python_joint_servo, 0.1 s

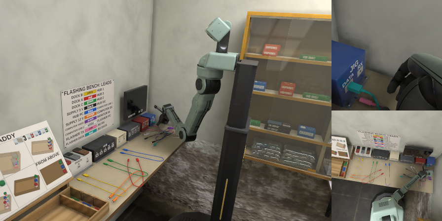R joints 44 17 91 -14 -67 59, 542 -472 35, 44 -2 -90, -6 -100 0, 16, tips 22 32 129, 23 81 130, 8 52 90, -13 48 80. Torso joints 604. Base. Camera -184 1369 817, 33 -89 -31, -93 -37 7
arm.servo_j([0.771, 0.301, 1.594, -0.250, -1.169, 1.027])
arm.gripper.move(0.016)
arm.move_thumb(0.022, 0.032, 0.129)
arm.move_index(0.023, 0.081, 0.130)
arm.move_middle(0.008, 0.052, 0.090)
arm.move_ring(-0.013, 0.048, 0.080)
torso.move(0.604)
base.move(0.000, 0.000, 0.000)

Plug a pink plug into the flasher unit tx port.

arm.servo_j([0.757, 0.315, 1.561, -0.262, -1.157, 1.045])
arm.move_thumb(0.022, 0.031, 0.129)
arm.move_middle(0.008, 0.053, 0.090)
